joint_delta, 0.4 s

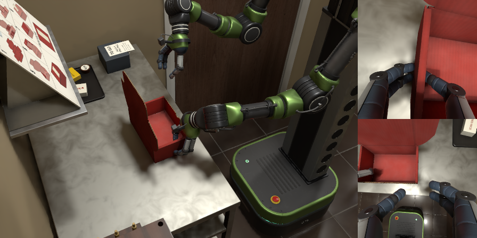R joints 3 15 112 46 -105 91, 598 -158 1053, 42 6 -91, 14 -99 0, 44, tips 0 -31 145, 12 30 146, -12 30 147. L joints -7 17 80 41 -69 86, 670 78 893, 43 -4 -90, 5 -100 7, 8, tips 0 11 143, 12 -13 144, -12 -14 145. Torso joints 691. Base. Camera 1041 884 2013, -29 -61 -74, -90 43 0

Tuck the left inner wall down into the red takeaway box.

R500500500500500500501t500500500i500500500m500499500 L500507574483438556519t500512502i500490501m500490501 B500500500
